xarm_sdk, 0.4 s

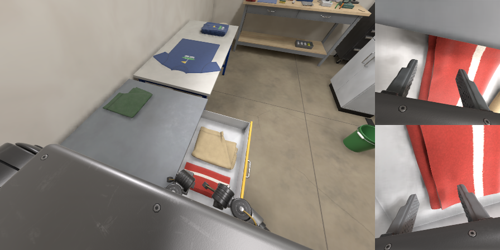R 284 -101 714, 15 -7 -99, 99 -1 15, 62. L 285 87 713, 15 0 -99, 99 -1 15, 62. Base. Head 20 54. Camera 118 25 1554, 55 20 -81, 34 -94 0
right.set_servo_cartesian([283.5, -100.9, 714.1, 171.2, 4.0, 89.0])
right.set_gripper_position(477)
left.set_servo_cartesian([285.2, 86.5, 712.8, 171.3, 0.0, 89.2])
left.set_gripper_position(477)
base.move(0.0, 0.0, 0.0)
head.move(20.1, 54.3)

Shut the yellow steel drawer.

right.set_servo_cartesian([284.0, -101.6, 723.7, 170.9, 3.6, 88.9])
left.set_servo_cartesian([285.9, 86.2, 722.3, 170.8, 0.0, 89.2])
head.move(19.9, 54.3)
